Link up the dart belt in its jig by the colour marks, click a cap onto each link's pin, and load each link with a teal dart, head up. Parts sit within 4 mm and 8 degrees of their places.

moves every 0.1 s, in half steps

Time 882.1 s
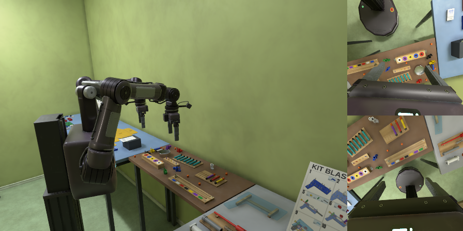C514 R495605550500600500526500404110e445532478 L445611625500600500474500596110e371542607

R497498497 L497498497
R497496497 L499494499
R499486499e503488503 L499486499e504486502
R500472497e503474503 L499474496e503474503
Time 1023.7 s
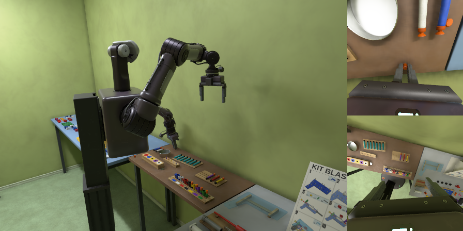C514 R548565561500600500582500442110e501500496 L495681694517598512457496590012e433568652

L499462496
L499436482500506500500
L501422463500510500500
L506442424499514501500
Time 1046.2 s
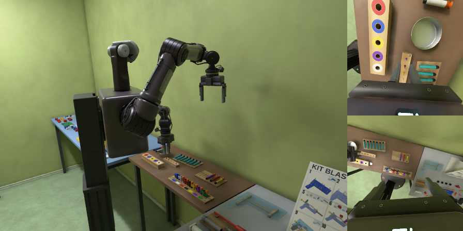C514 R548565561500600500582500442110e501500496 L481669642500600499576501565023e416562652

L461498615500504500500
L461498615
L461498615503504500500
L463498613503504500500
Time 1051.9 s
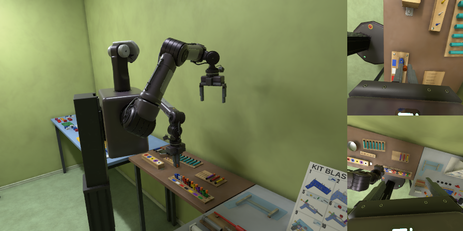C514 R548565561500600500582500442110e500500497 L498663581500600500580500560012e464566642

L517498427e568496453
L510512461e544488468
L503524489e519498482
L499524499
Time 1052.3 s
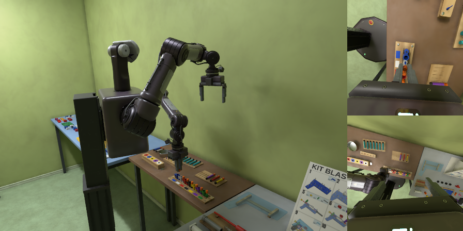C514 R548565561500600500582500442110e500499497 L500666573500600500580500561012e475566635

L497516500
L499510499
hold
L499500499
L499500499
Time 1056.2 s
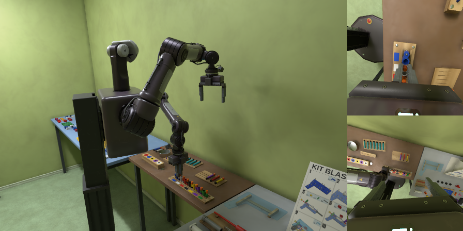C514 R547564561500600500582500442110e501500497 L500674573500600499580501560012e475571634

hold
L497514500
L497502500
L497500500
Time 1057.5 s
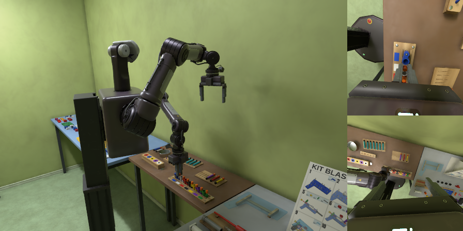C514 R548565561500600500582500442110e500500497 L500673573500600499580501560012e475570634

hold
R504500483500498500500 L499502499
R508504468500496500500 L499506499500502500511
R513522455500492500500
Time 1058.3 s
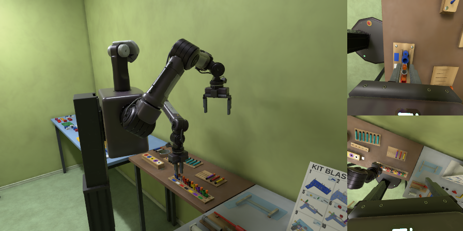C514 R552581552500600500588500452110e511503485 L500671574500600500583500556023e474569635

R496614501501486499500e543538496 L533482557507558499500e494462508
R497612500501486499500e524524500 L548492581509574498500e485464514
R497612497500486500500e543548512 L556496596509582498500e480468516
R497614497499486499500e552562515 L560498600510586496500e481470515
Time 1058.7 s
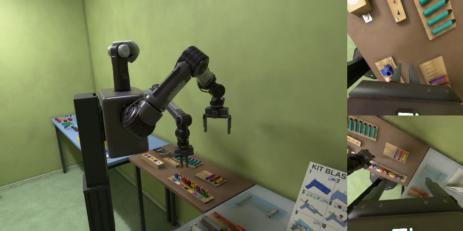C514 R551607552500600500593500463110e520511485 L510668591502600505600497507019e471561638

R499614499500486500500e549568515 L562500600510588496500e481478512
R499600499500486500500e542566513 L561498599511586498500e478496515
R497586497501488499500 L556498593510582496500e477508516
R497562497501492499500e522544509 L541508568507570496500e483514511
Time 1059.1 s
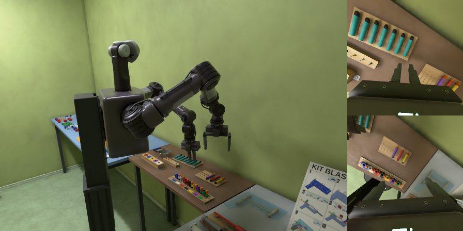C514 R551628552500600499596500471110e529525488 L522669611508599509588497452019e466559642

R497540497500494500500e518540505 L527516544507554496500e496514504
R499518496e513526502 L513522520506530497500
L507524505
L501520499
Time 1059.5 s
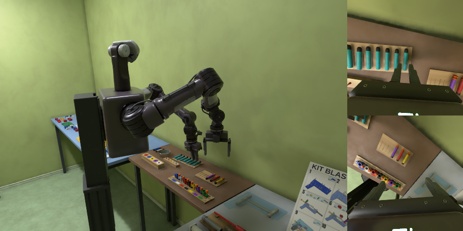C514 R551635552500600500597500475110e531530488 L528674620513599509567498426019e465561642

L499512499
L499506499
hold
hold
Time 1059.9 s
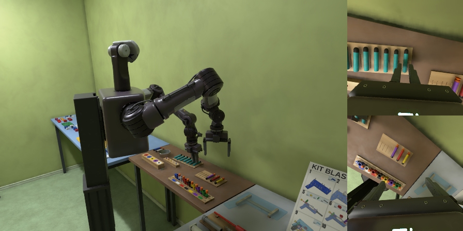C514 R551635552500600500597500475110e531530488 L528676620513599509568498426019e466562641

hold
L500508497
L499518499e503522497
L499522499e503526497
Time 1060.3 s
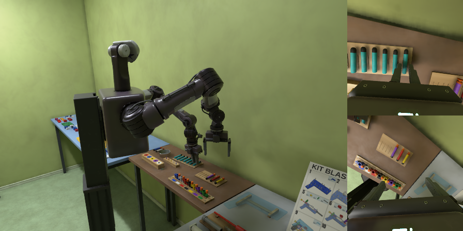C514 R551635552500600500597500475110e531530488 L528679620513599509568498426019e466564641

R499500499500500500497 L499520499500502500497e504522496
L499510499e504514496
Le503506497
hold
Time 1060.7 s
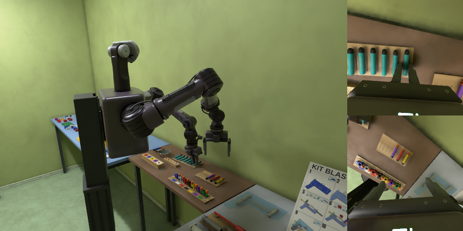C514 R551635552500600500597500475109e531530488 L528680620513599509567498426016e466567641

L500500497500500500497
R500498497501500499497
L499502496499500499497
R499498499500500500497
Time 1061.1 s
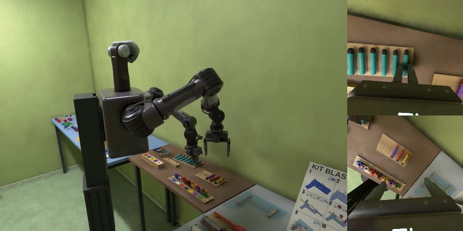C514 R551635552500600500597500475101e531530487 L528680620513599509567498426012e466567641

hold
R497500497500500500497 L500502497500500500497
hold
R500498497500500500497
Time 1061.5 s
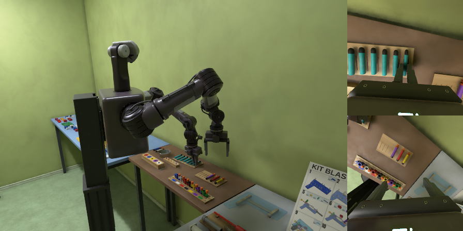C514 R551635552500600500597500475095e531530488 L528680620513599509567498426010e466567641

hold
R499500499500500500497
hold
R499498496500500500497
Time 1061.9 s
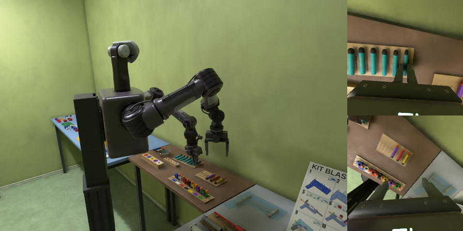C514 R551635552500600500597500475089e531530488 L528680620513599509567498426009e466567641

R500498497
R500498497500500500497
hold
R499500499500500500497
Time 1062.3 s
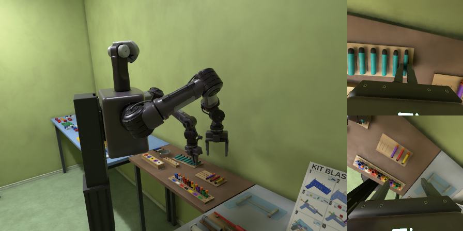C514 R551635552500600499597500475086e531530488 L528680620513599509567498426009e466567641

hold
R497500497500500500497
hold
R500498497501500499497
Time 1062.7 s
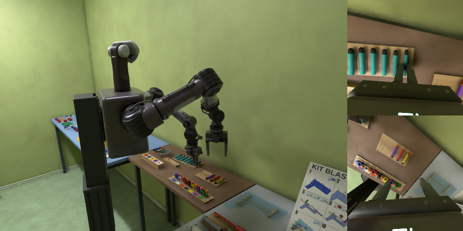C514 R551635552500600499597499475077e531530488 L528680620513599509567498426009e466567641

hold
R499498499501500501497
hold
R500500497500500500497
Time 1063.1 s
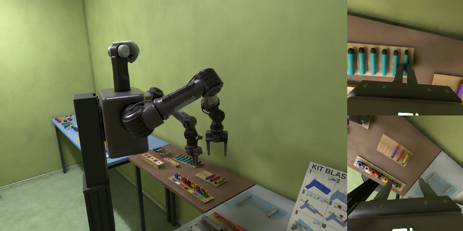C514 R551635552500600500597500475071e531530487 L528680620513599509567498426009e466567641

hold
R497500497500500500497
hold
R500498497500500500497
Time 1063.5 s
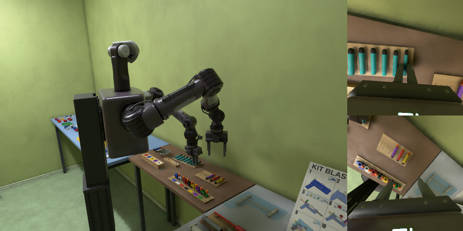C514 R551635552500600500597500475065e531530487 L528680620513599509567498426009e466567641

R500498497
R499498499500500500497
hold
R499500499500500500497
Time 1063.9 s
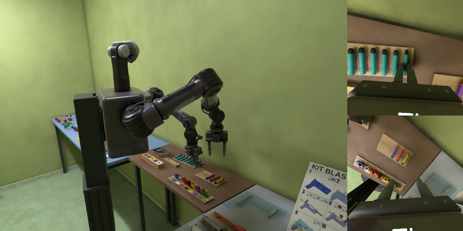C514 R551635552500600500597500475059e531530488 L528680620513599509567498426009e466567641

hold
R499500496500500500497
hold
R500498497501500499497
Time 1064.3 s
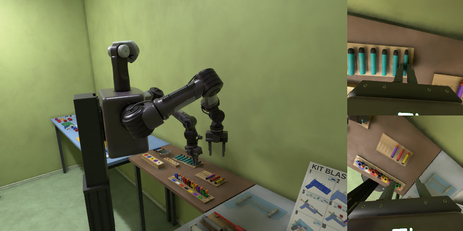C514 R551635552500600500597500475053e531530488 L528680620513599509567498426009e466567641

hold
R499498499500500500497
hold
R499500499500500500497
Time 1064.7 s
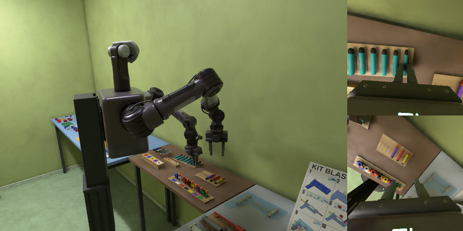C514 R551635552500600500597500475047e531530488 L528680620513599509567498426009e466567641

hold
R499500496500500500497
hold
R500498497500500500497
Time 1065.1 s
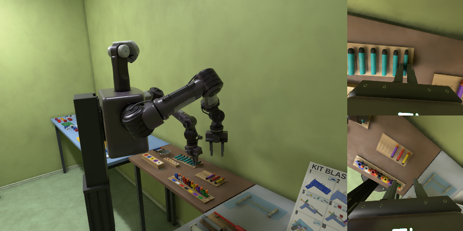C514 R551635552500600500597500475044e531530488 L528680620513599509567498426009e466567641

hold
R499498499500500500497
R497500497501500501500 L499498496
R497500497507500505497 L499484496
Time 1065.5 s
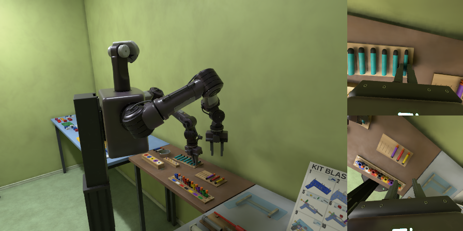C514 R551635552499600500597501475035e531530487 L528680620513599509567498426009e466567641

R496498498512500508500 L499466493501502499500
R493496498521500516497 L504446478506516489500
R489496500527500524500 L509436459512534478500
R486498499534500528497e518534429 L514438438518548470500
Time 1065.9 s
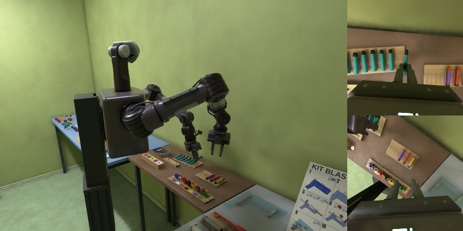C514 R550635553485597517595519477029e535534477 L530668614526596512553496415009e462562644

R486496499541500533500e516542423 L516444423521554467500
R489494500542500534497 L518450413521558464500
R489492500541500533500 L518456407521560464500e496502501
R489492500538502530500 L518458404521558464500e496516501
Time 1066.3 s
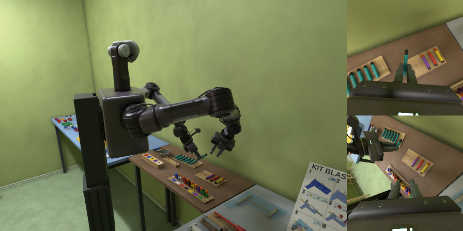C514 R547634553462581545587548487026e537544460 L534658594555583509510504401009e461559644

R492492500532502525500 L517458403520558463500e494520505
R493494498523500519500 L512458401520560463500e490526507
R494494500517500512500 L511458403520560463500e486538505
L512460410520554465500e491542502
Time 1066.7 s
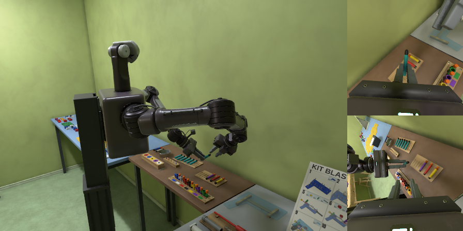C514 R546633553453567557580560495026e537552452 L538649573576565491470522407009e458565645

R497498500501500501500 L510464423517548468500e497540497
L507474439512538475500e497534497
R497500500 L504482461508524485500e500520497
L502490479503512492500
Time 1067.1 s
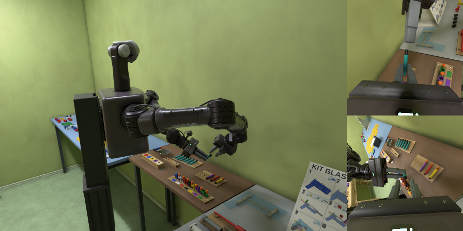C514 R546633553453567557580560495026e537552452 L539643562581554478454536419009e458572645

hold
hold
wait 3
R499498501 L497500500
hold
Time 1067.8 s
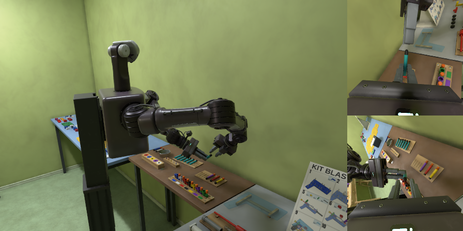C514 R546633553453567557580560495026e537552452 L539644562581554477454536419009e458572645

L497500500
hold
hold
R493506507
R487512512
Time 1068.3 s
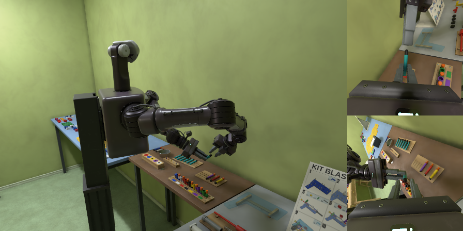C514 R545634554453567557580560495026e537553453 L539644562581554477454536419009e458572645

R482518516499500499500
R481524520
R482522519
R485514514500500497497
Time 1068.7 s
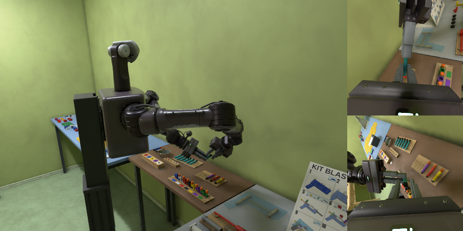C514 R542639558453568557580560495026e538555456 L539644562581554477454536419009e458572645

R491508505
R496502498500500500500
R499498499500500500496
R499498499500500500497
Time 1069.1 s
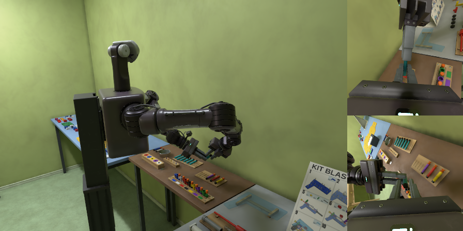C514 R541639559454568557580559495020e538556457 L539644562581554477454536419009e458572645

hold
R499498499500500500497
hold
R499498499500500500497
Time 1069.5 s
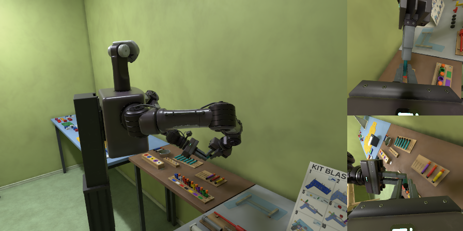C514 R541639559454568557580559495017e538556457 L539644562581554477454536419009e458572645

hold
R497500500500500500497
hold
L500500500500500500509
hold
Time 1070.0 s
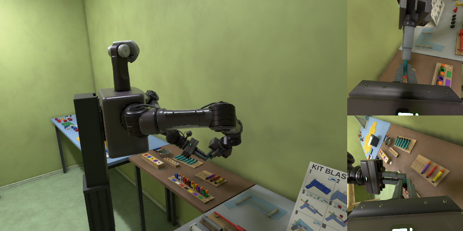C514 R542639559454568557580559495012e538556457 L539644562581554477454536419009e458572645

hold
L497498500
R500498497500500500497 L494498500
R502494490499500499500 L484492504
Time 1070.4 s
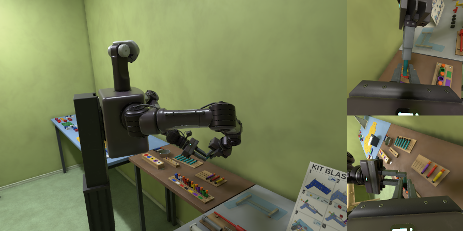C514 R541639559453568557580559495011e538556457 L539644562581554477454536419018e458572645

R501494483495500494500 L477490513500496503500
R491506473485500487500 L477502534494482511500
R483520464477500481500 L482522560488466522500
R478528455468500475500e497456514 L483536579483454532500
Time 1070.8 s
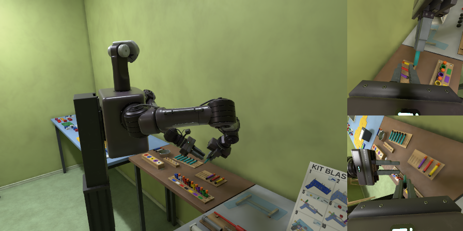C514 R541640554458575551584553490009e538552455 L535644567580558483460530414018e452571648

R477532448463500472500e498456521 L484540589480448535500
R475532444460500469500e497460530 L482542593480446535500
R474532442460500469500 L481544594480444537500
R475530444462500470500 L478544591481444539500e514500495
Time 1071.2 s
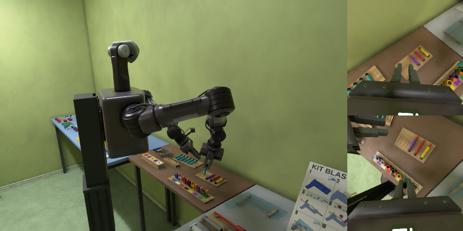C514 R535648541480595524594525478009e537542461 L531654590562578503496507400018e448571649

R477528448464500470500 L477542590481444539500e519496494
R482522457471500475500 L478540588480444537500e516500494
R486516467478500482500 L477540584480444537500e517502495
R492520480486500491500 L477538581482446536500e520504492
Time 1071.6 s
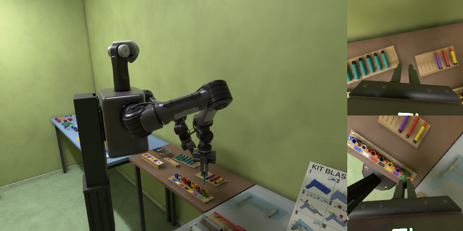C514 R531654532499600502597502474009e537539471 L526664609534593510538497407018e450571648

R496528493 L480534576483450535500e522508491
R497526497 L482530563486458529500e522506491
R497518497e507526496 L487524545489468521500
R499508499e506526492 L490522525494482511500
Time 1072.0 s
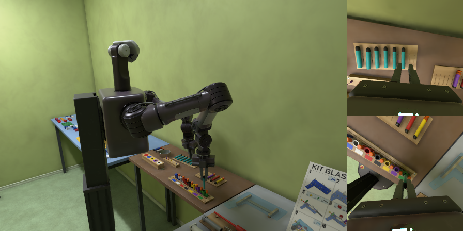C514 R531659531500600500597500474009e538543473 L523671624510599506566498425018e453572647

R497504497e505520493 L494524505
R499502499 L497520497
L500512497
L501506499
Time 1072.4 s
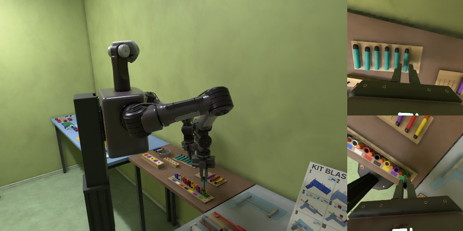C514 R531660531500600500597500475009e538545472 L522675625509599506568498426018e454574646

L499502499
hold
hold
L499498499
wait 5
R499500496 L499496496
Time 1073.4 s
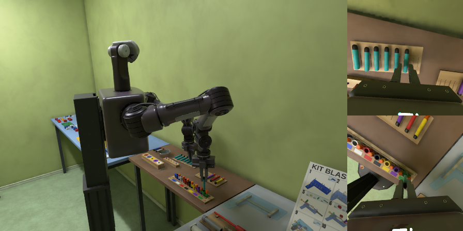C514 R531660531500600500597500475009e538545472 L522676625509599506568498426018e454574646

hold
hold
hold
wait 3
R497504497 L500508497
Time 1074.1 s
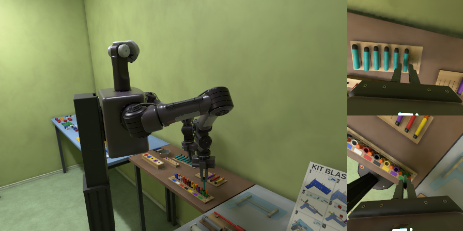C514 R531660531500600500597500475009e538545472 L522676625509599506568498426018e454574646

R496508498499500499500 L500518494501498501500
R497508500 L500520494
R500506500 L502518496
R499504499 L499510499
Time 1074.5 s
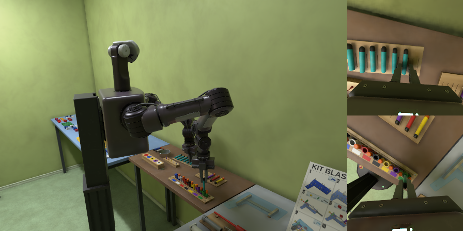C514 R531662531500600499597499475009e539546473 L523680624508599506568499427018e456576645

R499504499
R499504499 L499500499
R499504499 L499500499
R499504499
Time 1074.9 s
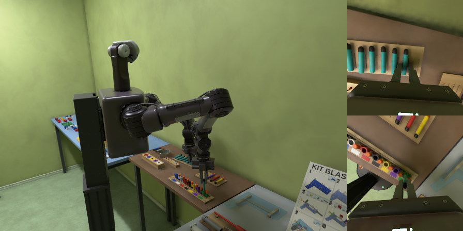C514 R531663531500600499597499475009e539547474 L523680624508599506568499427018e456577645

R500504497
R500506497
R499506499
hold
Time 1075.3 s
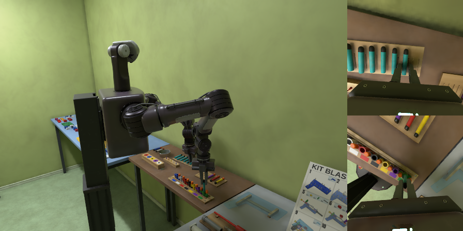C514 R531664531500600499597499475009e539548474 L523680624508599506568499427018e456577645

hold
hold
R499508499
R499516499e503522503
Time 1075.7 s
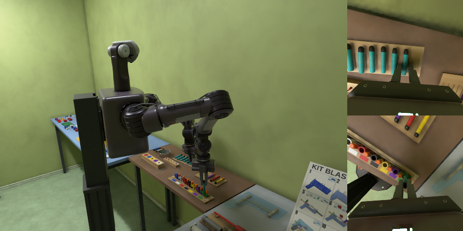C514 R531666531500600499597499475009e539549474 L523680624508599506568499427018e456577645

R499518499e504528496
R499514499500500500516e503526497 L499500499500500500497
R500508497e501516501
R499502499
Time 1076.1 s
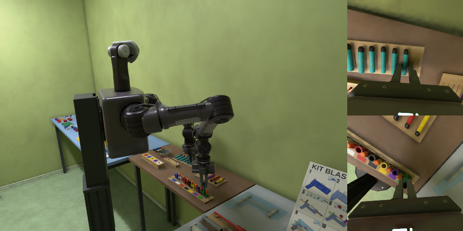C514 R531668531500600499597499475009e540553474 L523680624508599506568499427018e456577645

L499500499500500500496
hold
L500500497500500497497
hold
